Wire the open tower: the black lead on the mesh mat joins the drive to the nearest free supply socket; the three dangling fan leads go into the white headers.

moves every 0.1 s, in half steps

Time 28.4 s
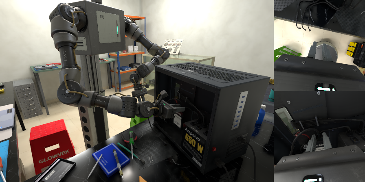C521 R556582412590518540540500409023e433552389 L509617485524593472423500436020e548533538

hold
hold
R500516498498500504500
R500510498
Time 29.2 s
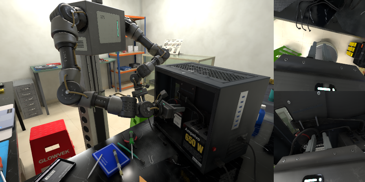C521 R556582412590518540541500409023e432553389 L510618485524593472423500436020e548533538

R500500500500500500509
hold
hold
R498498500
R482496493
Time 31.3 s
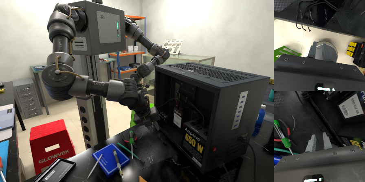C521 R521608401541588525591459492024e437532368 L510618485524593472423500436020e548533538

R538556512447466516500
R545556516451470514500
R543552514459476512500
R530538509476486509500
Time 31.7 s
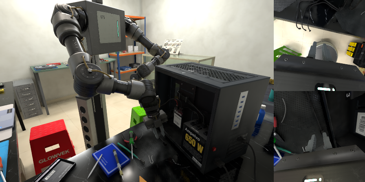C521 R529620403527596498592475529024e456534379 L510618485524593472423500436020e548533538

R514524503
R502510498498500500500
R500504500
hold
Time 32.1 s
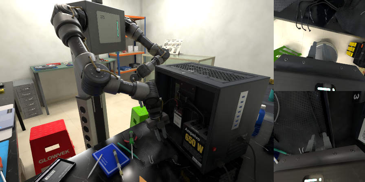C521 R531624404526597494592478532024e460534382 L510618485524593472423500436020e548533538

hold
hold
hold
R504508502498504508500
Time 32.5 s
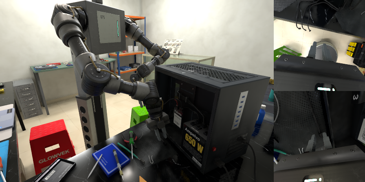C521 R532624404526596494592478532024e460535382 L510618485524593472423500436020e548533538

R508518502495508516500
R514526505493508520500
R514532503493508520500
R510526502
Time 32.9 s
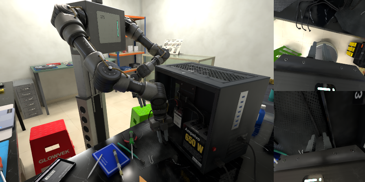C521 R533628404515598490595488528024e471534392 L510618485524593472423500436020e548533538

R502516500
R498506498
hold
hold
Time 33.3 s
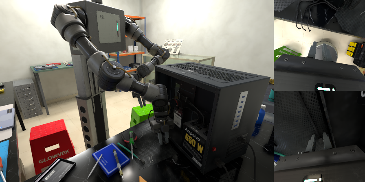C521 R534631404512599489596492527024e472535395 L509618485524593472423500436020e548533538

R502500500500500500476
hold
hold
hold
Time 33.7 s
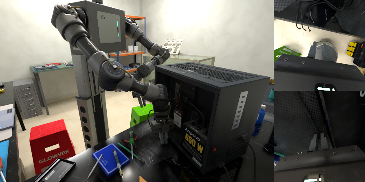C521 R534631404511599489596492527010e472535395 L510618485524593472423500436020e548533538

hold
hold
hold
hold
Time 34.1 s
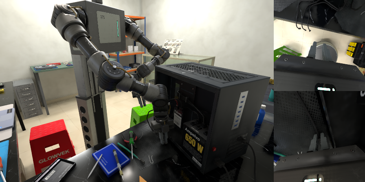C521 R534631404512599489596492527010e472535395 L510618485524593472423500436020e548533538

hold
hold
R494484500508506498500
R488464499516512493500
